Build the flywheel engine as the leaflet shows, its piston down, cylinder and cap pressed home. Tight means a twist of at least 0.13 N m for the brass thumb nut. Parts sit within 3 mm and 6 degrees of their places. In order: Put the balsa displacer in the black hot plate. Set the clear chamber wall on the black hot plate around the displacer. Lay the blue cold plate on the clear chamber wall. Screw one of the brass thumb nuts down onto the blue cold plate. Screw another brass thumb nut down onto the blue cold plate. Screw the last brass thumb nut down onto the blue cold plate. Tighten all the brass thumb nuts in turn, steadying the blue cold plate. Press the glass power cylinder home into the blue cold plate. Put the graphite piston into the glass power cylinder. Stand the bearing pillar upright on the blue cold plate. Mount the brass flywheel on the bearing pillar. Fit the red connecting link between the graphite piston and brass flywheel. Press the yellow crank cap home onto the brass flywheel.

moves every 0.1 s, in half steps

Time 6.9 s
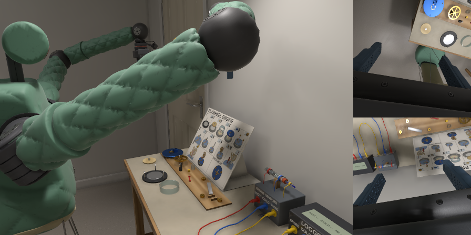C515 R540532507500600500460500592110e522500383 L453538621500600500540500408110e332516640

R498458496e506466513 L498458496e512456501
R498460496e506466513 L498458496e512456501
R498456496e504464514 L498456496e511454499
R498460496e506466513 L498458496e511456499
R498462496e506466513 L498460496e512456501
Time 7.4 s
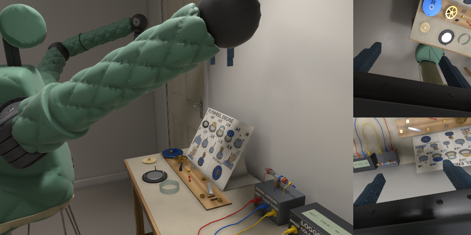C515 R540522507500600500460500592110e522489383 L453527621500600500540500408110e332505641

R498468496e508468512 L498468496e510458502
R498478496e506480513 L498476496e510470502
R498486496e506492513 L498486496e511482499
hold
R499494498
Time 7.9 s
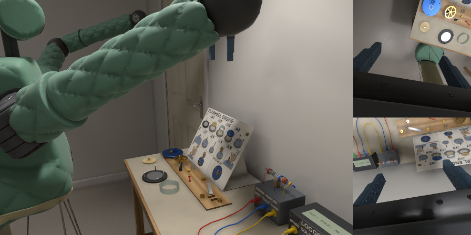C515 R540518507500600500460500592110e523483382 L453524621500600500540500408110e331499641

hold
hold
hold
L499524487500500500460e516522510
L501558479500500500460e514538516
L502584477500502500460e513538514
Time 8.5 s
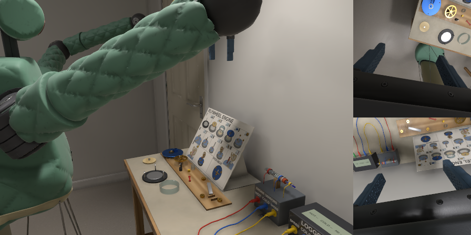C515 R540518506500600500460500592110e523483382 L453530619500600500540500408086e332504642

L503596474500502500460e509526509
L502602471500502500463
L501600469
L502600471e517522508
L503600470e519514507
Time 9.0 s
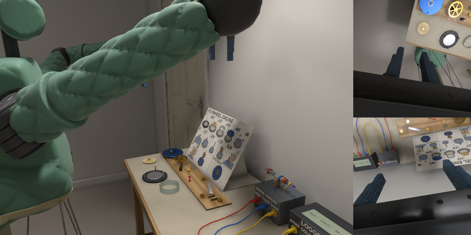C515 R540518507500600500460500592110e523483382 L454558612499600500539500408031e332513645

L503600470e523514507
L502600471502502499500e525510506
L502602472e529510506
L503598470499502498500e534510506
L503600470e538508506
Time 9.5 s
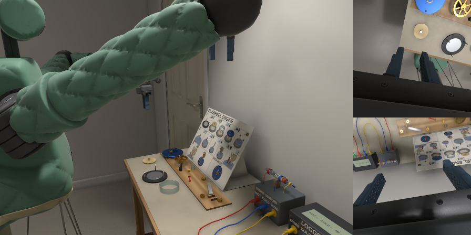C515 R540518507500600500460500592110e523483382 L455587605500600500538500407031e337517646

L502598471500502500500e543504506
L502602471e552508507
L503602470e556508507
L502600472499502498500e557508504
L502598472e563510503
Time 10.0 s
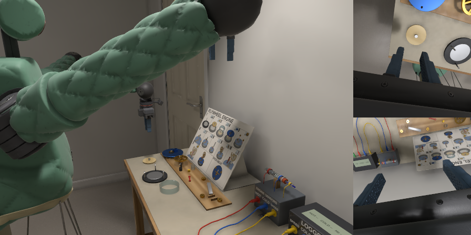C515 R540518507500600500460500592110e523483382 L457616598500600500536500407031e348519648

L501596473e565514502
L502588477
L499572485e550530503
L498554492e531536505
L496528497e517526503
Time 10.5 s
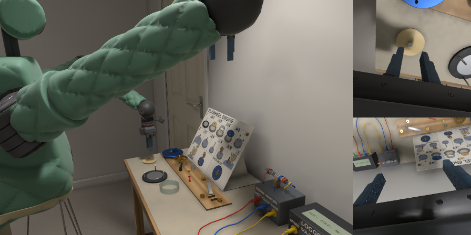C515 R540518507500600500460500592110e523483382 L457638593500600500536500407031e359526649

Le511514499
hold
hold
hold
hold
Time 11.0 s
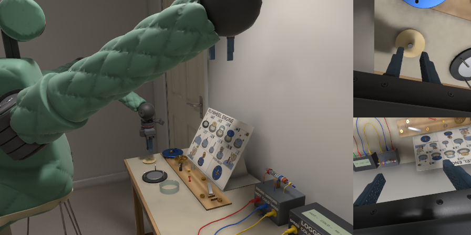C515 R540518507500600500460500592110e522484382 L457639593500600500536500407031e359528649

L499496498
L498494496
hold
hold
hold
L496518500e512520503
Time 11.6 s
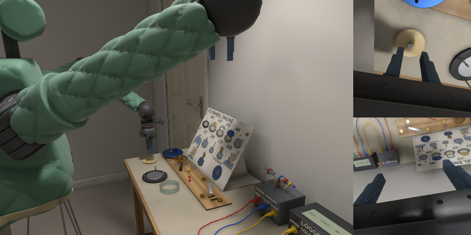C515 R540518507500600500460500592110e522484382 L457639593500600500536500407031e359527649

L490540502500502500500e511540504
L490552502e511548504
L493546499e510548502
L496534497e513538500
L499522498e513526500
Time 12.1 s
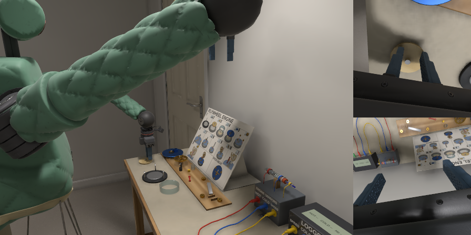C515 R540518507500600499460500592110e523483382 L456651594500600500535500406031e358539650

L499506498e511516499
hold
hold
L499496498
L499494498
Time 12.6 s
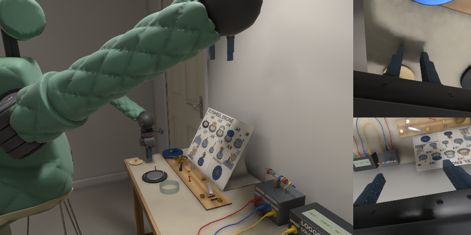C515 R540518507500600500460500592110e523483382 L456652594500600500535500406031e358540650

L499476498e502506499
L499454498e488512499
L498450496
L498454496
L499470498
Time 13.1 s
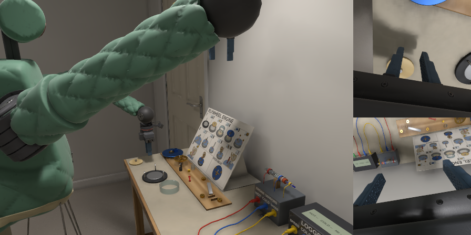C515 R540518507500600500460500592110e522484383 L456643594500600500535500406031e352541650

hold
hold
hold
L475498494
L451496490
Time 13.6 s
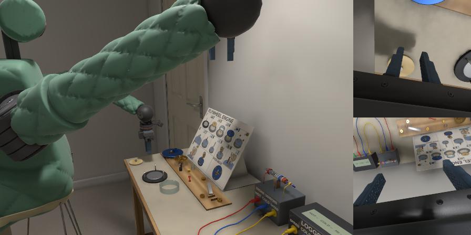C515 R540518507500600500460500592110e522484383 L454642593500600500535500406031e350541650

L438496490
L436498490
L440508491
L454520491e474520497
Re507510514 L475534494501498502500e497520499
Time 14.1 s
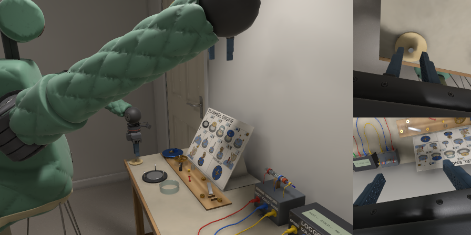C515 R540518506500600500460500592110e522484383 L438644591500600500535500406031e335545649

L492540497
L499534498
L499522498
L496508497
R496496495 L496500497
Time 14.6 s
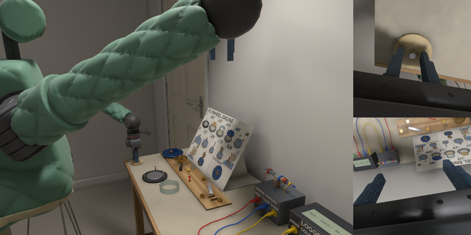C515 R540518507500600500460500592110e523484383 L438652591500600500536500407031e337548649

hold
hold
L501496497500500500497
hold
hold
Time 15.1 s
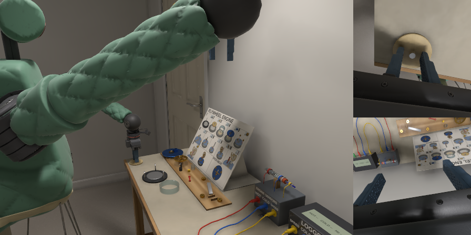C515 R540518507500600500460500592110e523485383 L438652591500600500536500407028e337548649

L497498499500500500497
hold
L498496496502500499497
hold
L499498498500500500497
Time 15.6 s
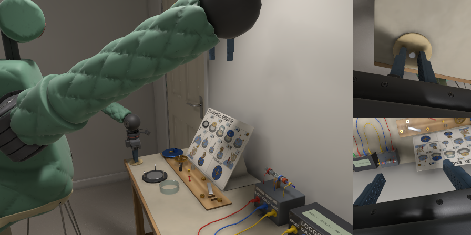C515 R540518507500600500460500592110e523485383 L438652591500600501536501407022e337548649

hold
L499496498500500500497
L499496498
L499496498500500500497
hold
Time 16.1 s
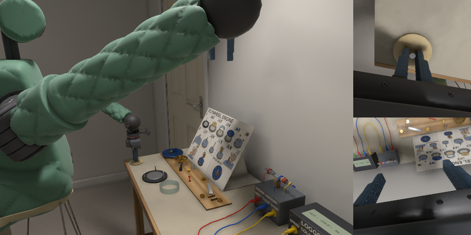C515 R540518507500600500460500592110e523485383 L438652591500600500536500407013e337548649

L499498498500500500497
hold
L498498496500500500497
hold
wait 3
L501474493
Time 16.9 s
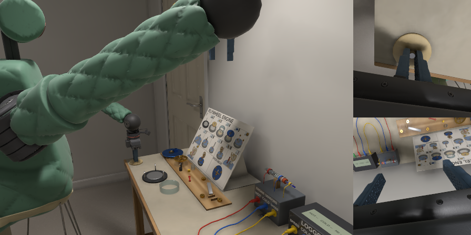C515 R540518507500600500460500592110e523485383 L438652591500600500536500407011e337548649

L507452486500502500500
L523452460502504499500
L541464432502504499500e595486508
L550470419500504500500e619482504
L553470415500506500500e625482498
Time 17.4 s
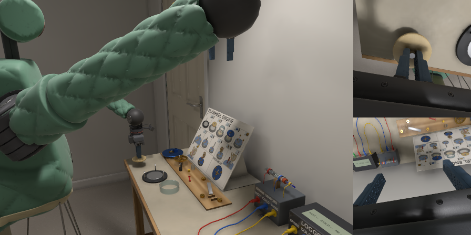C515 R540518506500600500460500592110e523484383 L446642579500600501534500406011e351545650

L550472414500506500500
L550470414500504500500
L549472415500504500500
L550472414500506500500e624488477
L547476421e615486472
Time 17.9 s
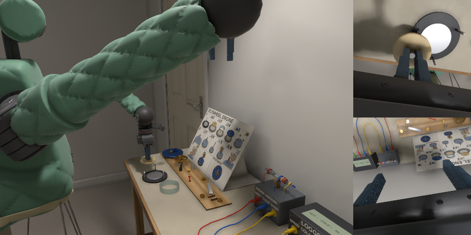C515 R540518507500600500460500592110e522484383 L460636556500600501529501404011e383541647

L542484429497504499500e595492473
L527506454
L512524479500502500500
L501520493
hold
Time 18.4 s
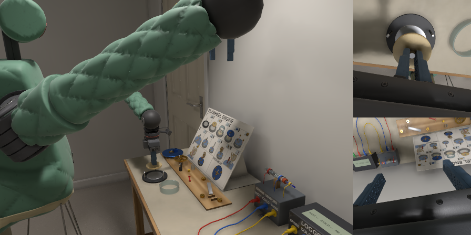C515 R540518507500600500460500592110e522484383 L467638546499600500527501404011e398542643

hold
hold
L498518501
L499538503
L499544503
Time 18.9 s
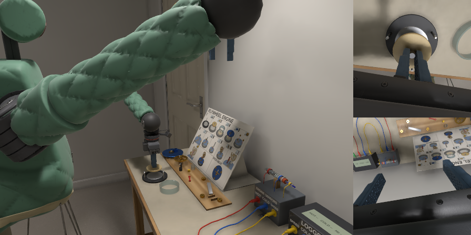C515 R540518506500600500460500592110e522484383 L467642547500600500526500404011e398544643

L501538502
L499528498e512516497
L498516496500500500500e512506497
L498506496
hold
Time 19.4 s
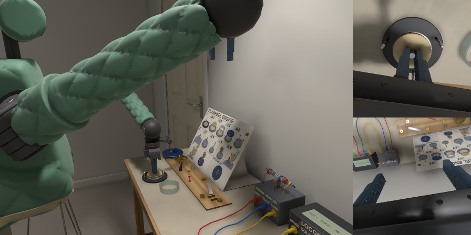C515 R540518507500600500460500592110e523484383 L467649547499600500527500404011e400548643

hold
hold
L499496498500500500515
hold
hold
hold
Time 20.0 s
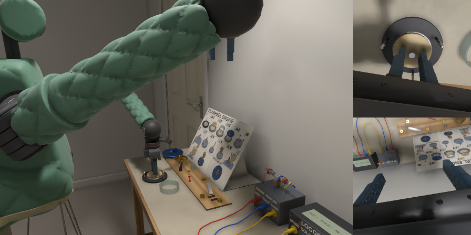C515 R540518507500600500460500592110e523484383 L467649547499600500527500404026e400548643

hold
hold
L500468496
L505442487
L522442458500496500500e548476480
L540454426500494500500e589484463
